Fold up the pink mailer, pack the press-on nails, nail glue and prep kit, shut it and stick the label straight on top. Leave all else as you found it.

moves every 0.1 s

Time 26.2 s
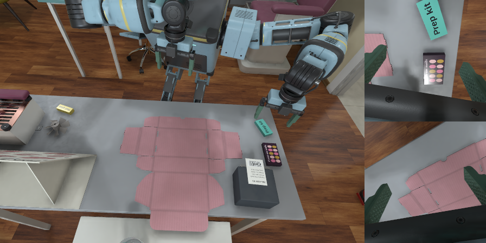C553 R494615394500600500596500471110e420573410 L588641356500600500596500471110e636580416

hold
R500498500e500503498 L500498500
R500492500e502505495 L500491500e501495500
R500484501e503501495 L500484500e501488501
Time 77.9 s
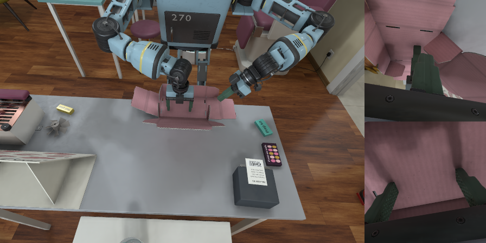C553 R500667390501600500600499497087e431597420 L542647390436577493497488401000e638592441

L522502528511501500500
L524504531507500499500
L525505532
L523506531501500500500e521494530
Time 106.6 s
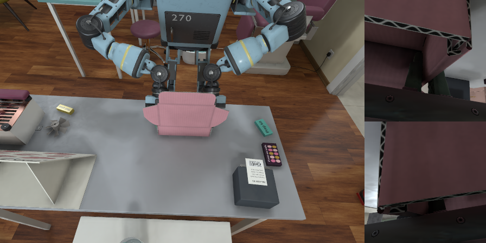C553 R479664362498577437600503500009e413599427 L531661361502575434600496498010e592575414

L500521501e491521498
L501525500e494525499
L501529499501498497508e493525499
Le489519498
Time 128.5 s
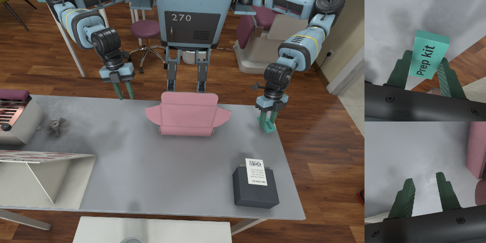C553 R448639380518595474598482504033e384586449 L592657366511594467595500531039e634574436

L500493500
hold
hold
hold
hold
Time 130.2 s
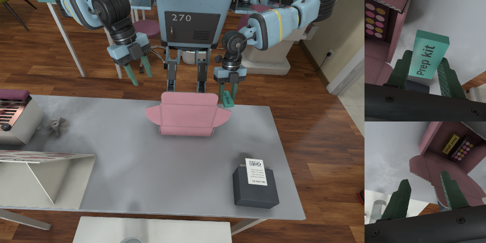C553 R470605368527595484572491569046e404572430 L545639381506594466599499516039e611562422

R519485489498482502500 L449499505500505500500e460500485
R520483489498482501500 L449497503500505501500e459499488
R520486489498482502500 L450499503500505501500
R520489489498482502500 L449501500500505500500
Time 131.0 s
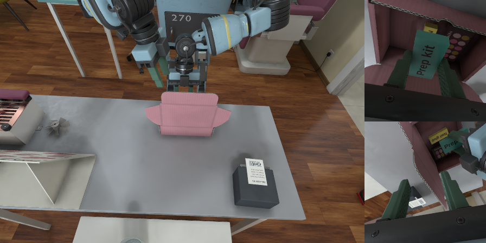C553 R488597359527596496524498597046e428567420 L501643376502594466600499501039e572568413

R520511490498482501500 L472528481499503501500
R517513491498484502500 L485539485
R510508494499491501500 L495537490e488522502
R504503498499497500500 L500530495
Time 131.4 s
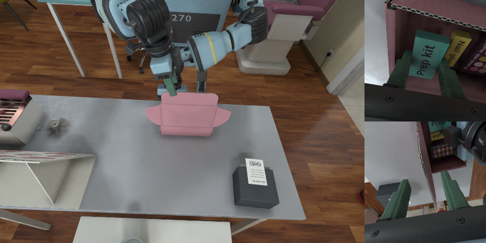C553 R495601355526596500501500600046e439568417 L492657370500594466600499498039e561580414

L501524498
L501522500
L501512500
L501504500500500500511
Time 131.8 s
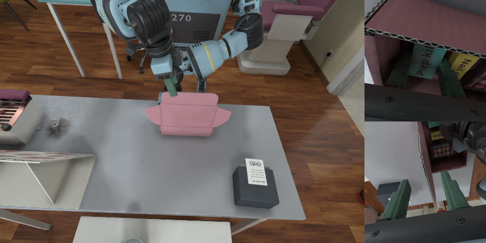C553 R495601355527596499501501600046e438568417 L492665370500594465600499498039e560585414

hold
hold
hold
L500498500
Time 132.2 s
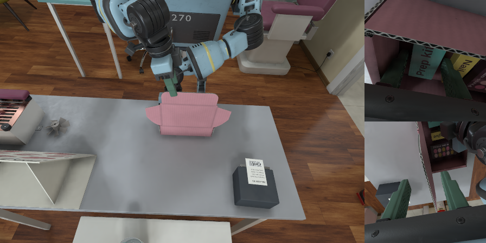C553 R495601355527596499501501600046e438568417 L493666370500594465600499498050e560585414

L500486502
L500472504
L501462508e508473498
L503458511500500500490e511469499
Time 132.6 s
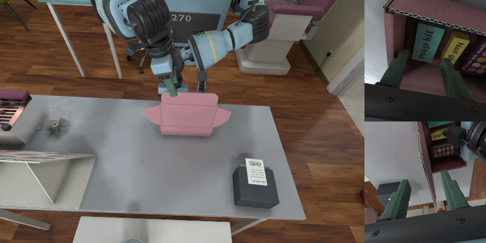C553 R495602355527596499501501600046e438568417 L493653372500594465600500498050e563578414

L512459509501500501500e522471499
L523464505503501502500e531477498
L535476502504501503500e543484499
L542487499505501504500e550491501
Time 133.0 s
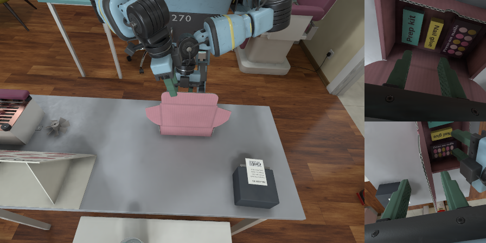C553 R495601355527596499501501600046e438568417 L505639375496595469600503497040e576568413

L546495497505501504500
L546503498505501504500
L544509498505501504500
L541514498504501504500e541509509
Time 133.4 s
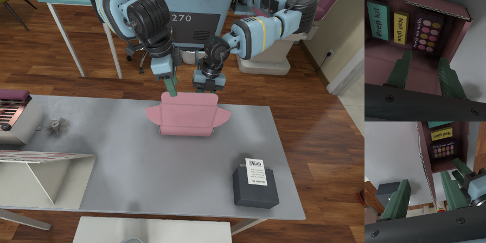C553 R495601355527596499501501600046e438568417 L525641374489596476599511496040e598569416

L534518499503501503500e531509508
L524518499503501502500
L512511500
L504503500
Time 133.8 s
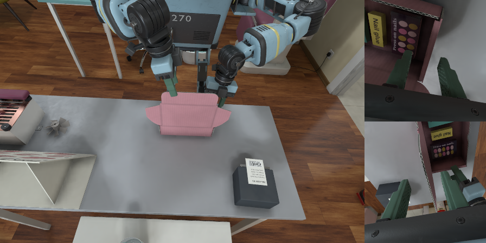C553 R495601355527596499501501600046e438568417 L533647374486597479599514495040e608573419

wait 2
R500500500
hold
R502507500 L500507499500499498500
R506521500 L500520500500499494500
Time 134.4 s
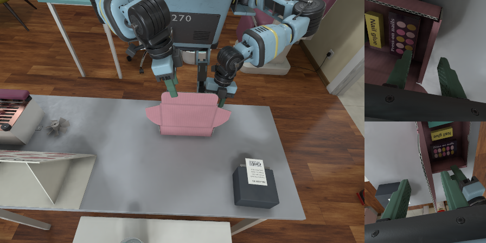C553 R496604355527596499501501600046e438569417 L534649374489597479599511496040e607573419

R508531500500500500460e499513498 L501530500500499491500
R508531499500501500460 L501531499499498491500
R506523500500501500461 L500522500499498494460
R504510501500500500500 L500509501500499497500
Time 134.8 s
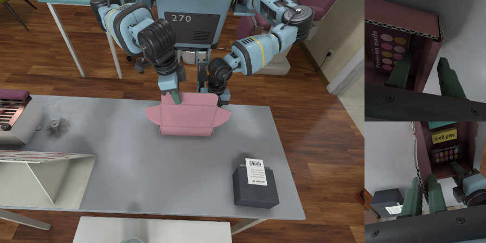C553 R499615355526596499502501600004e438575416 L534660374500598479600500498032e600578416

L500502501
hold
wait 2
R500500500
hold
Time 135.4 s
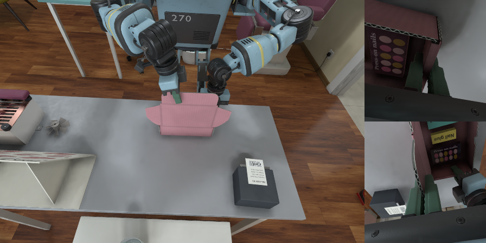C553 R499615355526597499501501600002e438575416 L534661374500598479600499498009e599579416

R500500500496500500500
R500500501489500500500
R500500501484500501500 L500500500
R500501502483500501500
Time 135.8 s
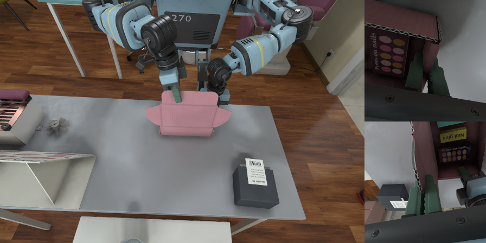C553 R499615356526595482501518598002e431576418 L534661374500598479600500498009e599579416

R500501502483500501500
R500501501482500501500
R500501501482501501500e480499508
R500501501482501501500
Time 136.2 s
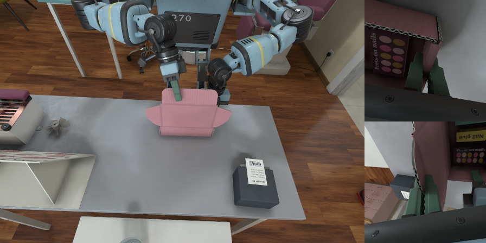C553 R499616357526587459501543590002e421577421 L534661374500598479600500498009e599578416

R500502501482500501500
R500503501482500501500
R499502501482501501500
R500502500482501502500
